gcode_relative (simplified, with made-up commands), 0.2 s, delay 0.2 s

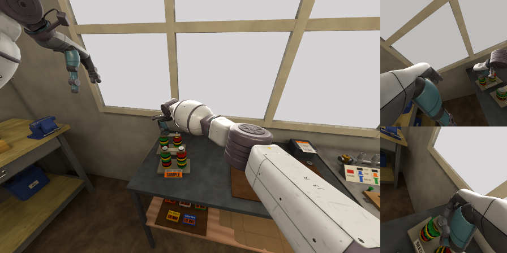R 914 260 149, 0 0 -100, 83 55 0, 9, tips 19 37 134, 28 78 136, 9 55 88. L 669 461 530, 0 0 -100, -99 -17 0, 119, tips 22 14 152, 30 -130 154, 6 -130 154. Base. Camera 172 9 662, 85 9 -52, 10 -99 0

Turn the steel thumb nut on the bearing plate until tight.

T1 G91 G1 X0.0 Y0.0 Z0.0 A0.0 B0.0 C0.0 S13.8
T1 M100 (thumb) 0.3 -6.2 0.6
T1 M100 (index) 0.2 7.3 1.7
